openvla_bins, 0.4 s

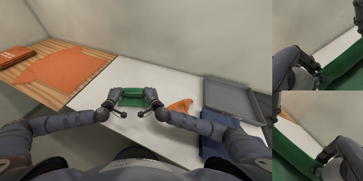R 58 25 633, -17 4 98, -21 -98 0, 2, tips 15 42 123, 16 61 126, 3 58 126, -13 50 122, -28 53 109. L -96 26 628, 17 4 98, -21 98 0, 1, tips 17 -42 123, 20 -60 127, 3 -55 126, -13 -48 122, -27 -50 109. Base. Head 0 52. Camera 567, 0 -62 -78

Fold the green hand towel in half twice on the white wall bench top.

128 131 129 127 128 128 0 128 128 128 128 128 128 128 128 128 128 128 128 128 128 128 128 132 128 128 128 128 0 128 128 128 128 128 128 128 128 128 128 128 128 128 128 128 128 128 128 128 128
